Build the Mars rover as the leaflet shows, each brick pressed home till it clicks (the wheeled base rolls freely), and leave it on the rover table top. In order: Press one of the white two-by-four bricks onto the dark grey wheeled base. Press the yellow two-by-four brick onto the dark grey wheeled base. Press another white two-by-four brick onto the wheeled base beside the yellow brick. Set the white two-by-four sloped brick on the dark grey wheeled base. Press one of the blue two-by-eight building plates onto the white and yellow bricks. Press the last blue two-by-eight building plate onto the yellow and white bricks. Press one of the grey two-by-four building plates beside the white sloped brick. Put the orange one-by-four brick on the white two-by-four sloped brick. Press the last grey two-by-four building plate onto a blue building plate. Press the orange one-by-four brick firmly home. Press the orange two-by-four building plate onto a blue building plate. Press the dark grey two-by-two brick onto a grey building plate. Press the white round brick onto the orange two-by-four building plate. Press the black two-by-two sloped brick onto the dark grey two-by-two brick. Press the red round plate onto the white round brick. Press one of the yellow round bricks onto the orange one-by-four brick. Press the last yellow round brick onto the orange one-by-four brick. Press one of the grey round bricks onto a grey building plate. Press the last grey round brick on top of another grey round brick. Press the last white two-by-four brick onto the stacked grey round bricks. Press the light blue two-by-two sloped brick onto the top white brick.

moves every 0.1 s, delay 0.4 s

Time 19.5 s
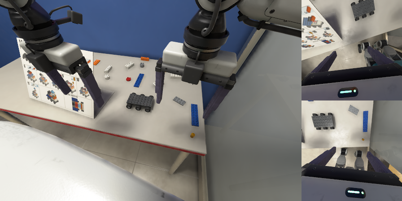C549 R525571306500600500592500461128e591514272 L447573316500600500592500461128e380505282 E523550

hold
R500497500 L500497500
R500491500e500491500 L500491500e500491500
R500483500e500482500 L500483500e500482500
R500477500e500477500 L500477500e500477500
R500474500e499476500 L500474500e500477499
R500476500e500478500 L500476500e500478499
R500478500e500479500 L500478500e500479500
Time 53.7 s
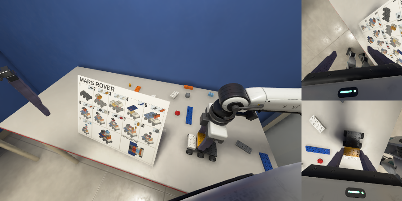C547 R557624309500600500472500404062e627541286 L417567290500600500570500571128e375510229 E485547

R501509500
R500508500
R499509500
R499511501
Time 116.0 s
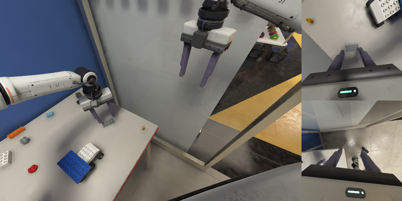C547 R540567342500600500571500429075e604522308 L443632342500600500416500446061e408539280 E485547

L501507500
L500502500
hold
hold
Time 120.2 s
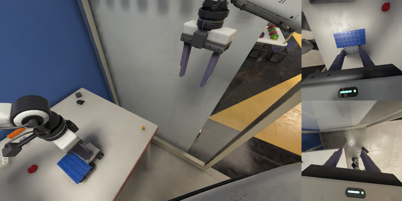C547 R540567342500600500571500429075e604522308 L433622295500600500414500551057e378529251 E485547

L499501499
L500501499
L500503500
hold
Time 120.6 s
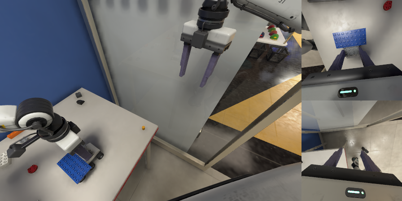C547 R540567342500600500571500429075e604522308 L433625295500600500414500551057e379530252 E485547

L500501500
hold
hold
hold
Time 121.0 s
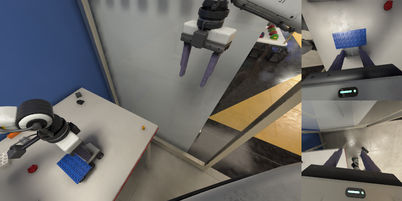C547 R540567342500600500571500429075e604522308 L433626295500600500414500551057e379529252 E485547

L500507500
L500512500
L499517499
L498519498
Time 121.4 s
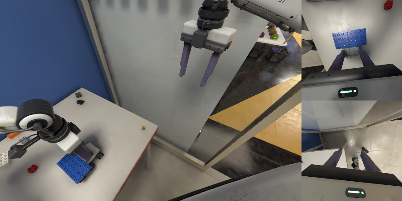C547 R540567342500600500571500429075e604522308 L433626295500600500414500551057e379529252 E485547

L498518496
L497517496
L497510495
L497503495
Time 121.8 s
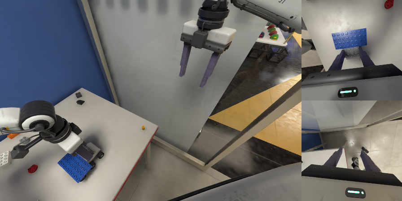C547 R540567342500600500571500429075e603522308 L433627296500600501414500551057e379530253 E485547

L498501497
hold
hold
hold
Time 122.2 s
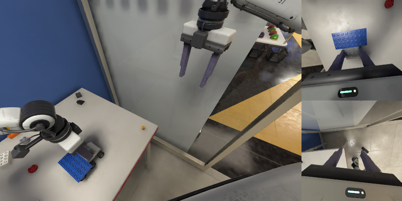C547 R540568342500600500571500429075e603522308 L433627296500600501414500551057e379530252 E485547

hold
L500501500500500500513
hold
hold
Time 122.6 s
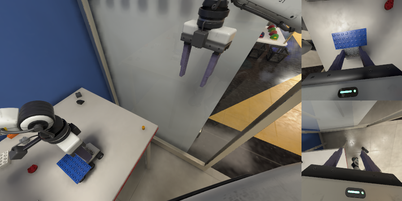C547 R540567342500600500571500429075e604522308 L433627295500600500414500551057e379530252 E485547

hold
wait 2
L498496501500501500500
L493487502499504500500
L483482505498509501516
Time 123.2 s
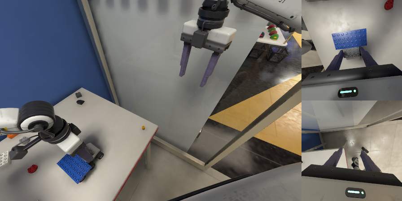C547 R540567342500600500571500429075e604522308 L433627295500600500414500551070e379530252 E485547

L468486508497514502500
L457491511497518503500e495494489
L452495513497521504500e496494491
L450497514496522504500
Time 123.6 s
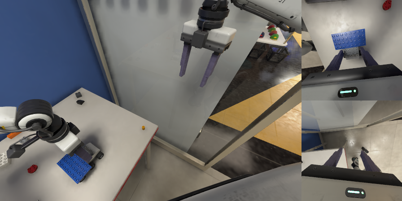C547 R540567342500600500571500429075e604522308 L432625295500600499416500554070e378529251 E485547

L449498514496522505500
L450498514497522505500
L450499514498522505500
L449499514499521506500
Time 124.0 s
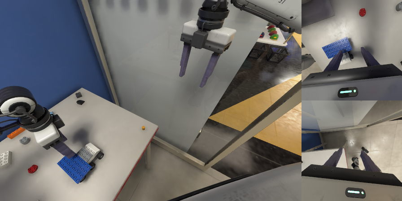C547 R540568342500600500571500429075e604522308 L415621300495600496432500573085e376527246 E485547

L449500514499521506500
L449500515499522506500e500500500
L450501516499522506500
L450502516500522506500
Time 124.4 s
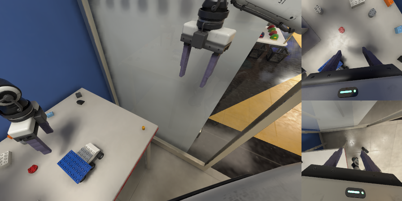C547 R540568342500600500571500429075e604522308 L393620306487599494460501591086e375528244 E485547

L450504516501522505500
L450505516501521505500
L451508517501521506500
L453510517502522506500
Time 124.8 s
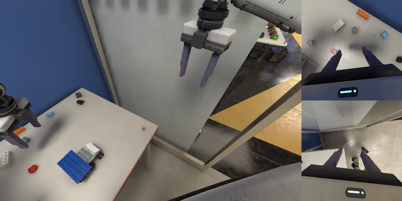C547 R540568342500600500571500429075e604522308 L371620312478597497491501600086e375528244 E485547

L455513516503521505500
L460514514503519505500
L468515512502516504500
L479512509502511503500
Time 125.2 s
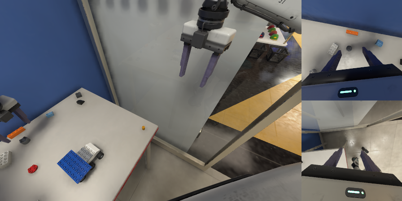C547 R540567342500600500571500429075e604522308 L349622319471596506523501597086e375532245 E485547

L491506505
L498501501501501501500
hold
hold
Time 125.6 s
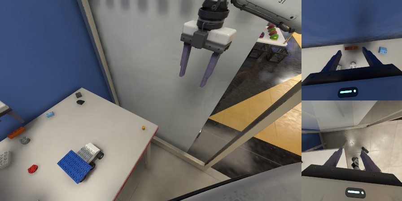C547 R540567342500600500571500429075e604522308 L331628324469593517549501587086e376538247 E485547

hold
L500507500
L500514500
L501516500
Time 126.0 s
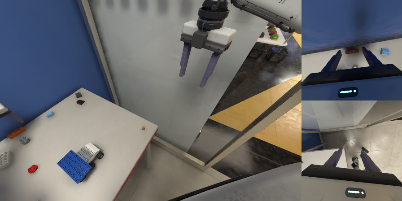C547 R540568342500600500571500429075e604522308 L329629325468593520553500585086e376540247 E485547

L501514500
L500513500
L500512501
hold
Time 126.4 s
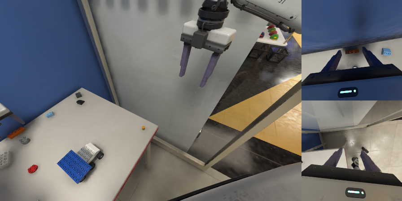C547 R540568342500600500571500429075e604522308 L329632325468593520553500585086e377541248 E485547

L500502500
hold
L500500499500500500460
L500500500500500500460
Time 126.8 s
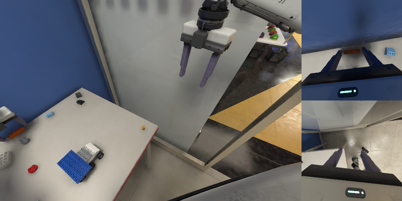C547 R540568342500600500571500429075e604522308 L329638325468593520553500585086e378545250 E485547

L500500500500500500460
hold
L500500500
L500500500500500500460
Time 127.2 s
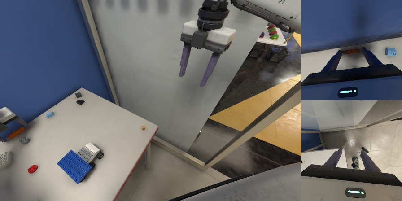C547 R540568342500600500571500429075e604522308 L329639325468593520553500585086e378545249 E485547

L500500500500500500490
L500500500500500500490
L500496500500500500490
L500489500
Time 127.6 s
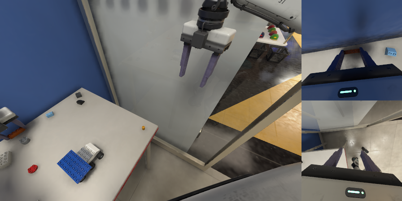C547 R540568342500600500571500429075e604522308 L329639325468593520553500585063e378545250 E485547

L500484500e497489498
L500482500e497488498
L500487500e498492498
L500494500
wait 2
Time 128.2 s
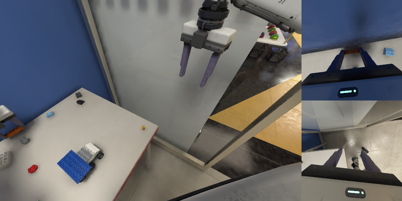C547 R540567342500600500571500429075e604522308 L329635325468593520553500585063e377542249 E485547

hold
L511494497500494500500
L524488494500488500500
L533485492500485500500
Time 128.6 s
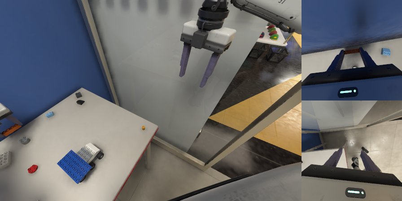C547 R540568342500600500571500429075e604522308 L329631326468593520553500585063e377540248 E485547

L537487490500483499500
L540489489499482499500
L541491488499481500500
L543493489499481500500
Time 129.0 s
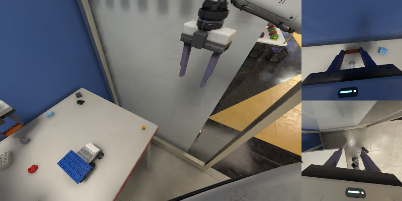C547 R540568342500600500571500429075e604522308 L336628324466592516543500590063e376537246 E485547

L543494490500482499500e506491511
L543496490500482499500
L543497489499481499500
L544499489499481500500
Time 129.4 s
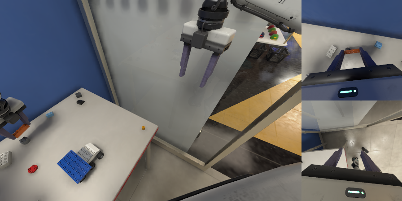C547 R540568342500600500571500429075e604522308 L353623319462592507517500599063e376531245 E485547

L544500489500482500500
L544500489500482499500
L543500489500482499500
L543500489499482500500
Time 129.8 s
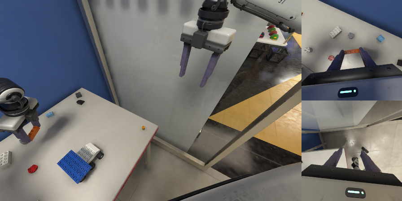C547 R540568342500600500571500429075e604522308 L372621315463593496489500599063e378528250 E485547

L544500490499481500500e514500518
L544500489500481499500e514499517
L544500489500482499500
L544500490500482500500
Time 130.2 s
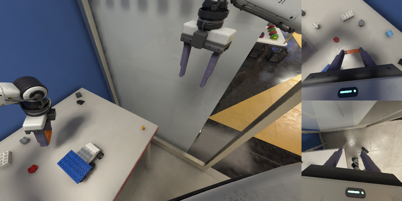C547 R540568342500600500571500429075e604522308 L391621310465593486463500593063e383528257 E485547

L545501490500482500500
L544500490500482499500
L543500490500482499500
L539500491500484500500
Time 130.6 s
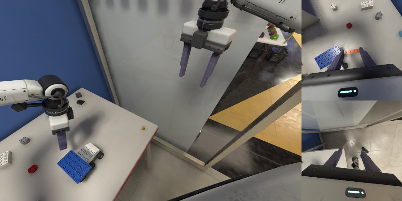C547 R540568342500600500571500429075e604522308 L410621305470593477438500579063e389528265 E485547

L533500493500487500500
L519500495500492499500
hold
hold
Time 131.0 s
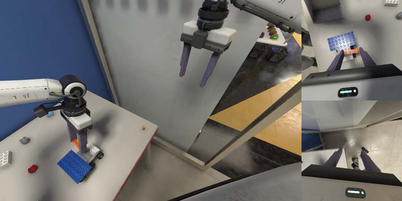C547 R540568342500600500571500429075e604522308 L429621301477593470420500559063e395530271 E485547

hold
hold
L501505502
L501509503
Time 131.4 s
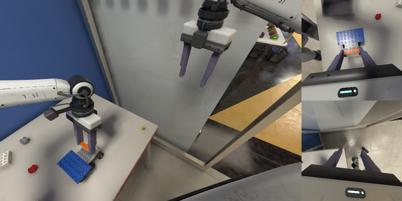C547 R540568342500600500571500429075e604522308 L436621299481593468414500551063e398531273 E485547

L501508502
L500505501
hold
L499501499
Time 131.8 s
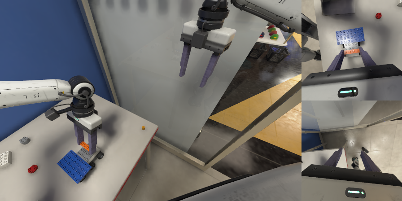C547 R540568342500600500571500429075e604522308 L436623300481593468414500551063e398531274 E485547

L499502499
L500503500
hold
L500502500
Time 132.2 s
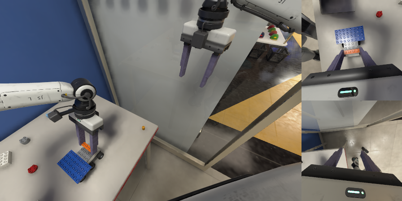C547 R540568342500600500571500429075e604522308 L436625300481593468414500552063e399533274 E485547

hold
hold
hold
L500500500
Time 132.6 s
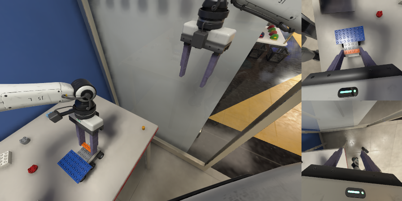C547 R540568342500600500571500429075e604522308 L436625300481593468414500551063e399533274 E485547

L500498500e502495501
Le502494501
L501499500
L501501500
L500504500
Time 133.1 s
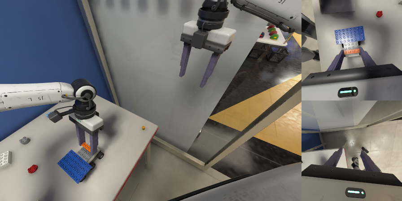C547 R540568342500600500571500429075e604522308 L436625300481593468414500551063e399533274 E485547

L499507499
L499509499
L499512498
L498515498
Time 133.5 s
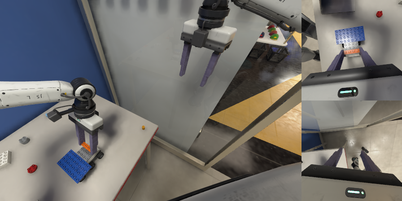C547 R540567342500600500571500429075e604522308 L436624300481593468414500552063e399531275 E485547

hold
L499507499
L499502499
L500498500
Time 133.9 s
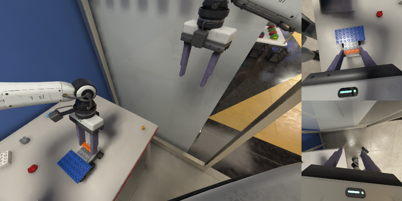C547 R540567342500600500571500429075e603522308 L436625300480593468414500552063e399532275 E485547

hold
hold
hold
hold
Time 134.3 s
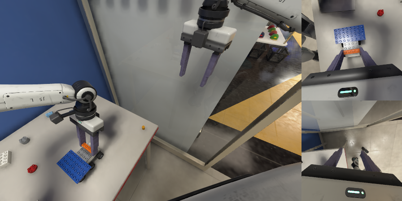C547 R540567342500600500571500429075e604522308 L436627300481593468414500551063e399533275 E485547

L500499500499500500513
hold
hold
hold
hold
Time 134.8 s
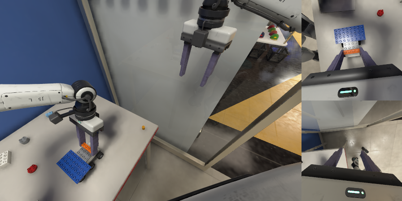C547 R540567342500600500571500429075e604522308 L436626300481593468414500552063e399532274 E485547

hold
L500498500
L498488500
L493479499501499500485
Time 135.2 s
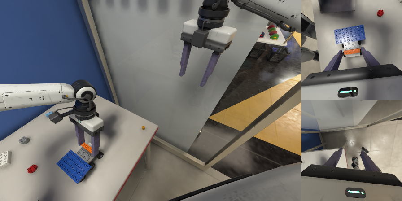C547 R540567342500600500571500429075e604522308 L436626300481593468414501552076e399532275 E485547

L478481496502499499500
L462488492503498499500
L452494489503498498500
L450496488503498498500
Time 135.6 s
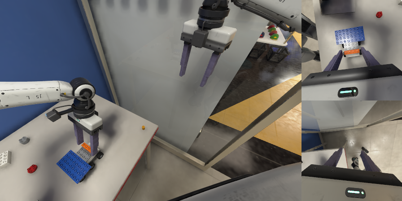C547 R540567342500600500571500429075e604522308 L436622300481593468414500551076e399531274 E485547

L451497486502498499500
L452498484502498499500
L452499482503499499500e477498457
L452499481503499499500
